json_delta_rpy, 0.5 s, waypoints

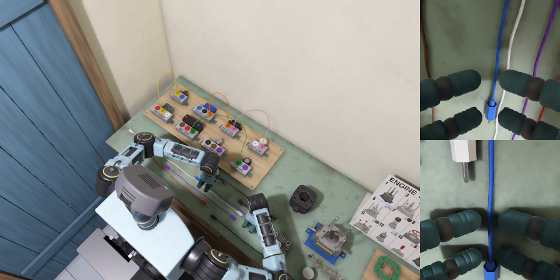R 393 -218 -6, 0 -7 -100, 100 0 0, 12, tips 19 -14 109, 19 14 109, -19 15 109, -19 -15 109. L 400 52 43, 0 7 -100, -100 -9 0, 12, tips 19 14 109, 19 -14 109, -19 -14 109, -19 15 109. Base. Camera -43 -369 1408, 39 35 -85, 63 -77 -3

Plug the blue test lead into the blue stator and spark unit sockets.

{"right": {"position": {"x": -0.1, "y": 0.0, "z": -1.5}, "rotation": {"roll": -0.2, "pitch": 0.0, "yaw": 0.0}, "grip": 0.00, "thumb": {"thumb_x": 0.0, "thumb_y": 9.0, "thumb_z": 0.6}, "index": {"index_x": 0.0, "index_y": -8.0, "index_z": 0.6}, "middle": {"middle_x": 0.0, "middle_y": -9.5, "middle_z": 0.0}, "ring": {"ring_x": 0.0, "ring_y": 9.7, "ring_z": 0.0}}, "left": {"position": {"x": 0.3, "y": -0.1, "z": -0.1}, "thumb": {"thumb_x": 0.0, "thumb_y": 0.1, "thumb_z": 0.3}, "index": {"index_x": 0.0, "index_y": 0.1, "index_z": 0.1}, "middle": {"middle_x": 0.0, "middle_y": 0.1, "middle_z": 0.1}, "ring": {"ring_x": 0.0, "ring_y": -0.1, "ring_z": 0.1}}, "base": {"forward": 0.0, "left": 0.1, "turn_left": 0.0}}
